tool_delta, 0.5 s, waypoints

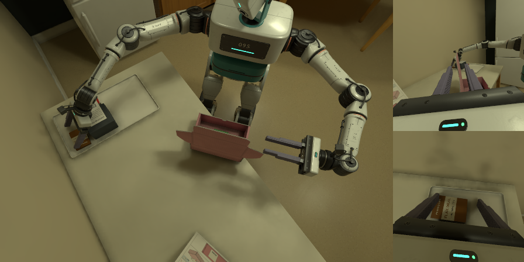R -558 997 389, -53 78 -34, -53 1 85, 115. L 258 754 261, -96 0 27, 27 0 96, 37. Base. Camera 1808, 1 92 38, 100 -1 0

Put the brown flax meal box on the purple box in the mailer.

R501483499499499499499 L500500501500500500500 B500500500
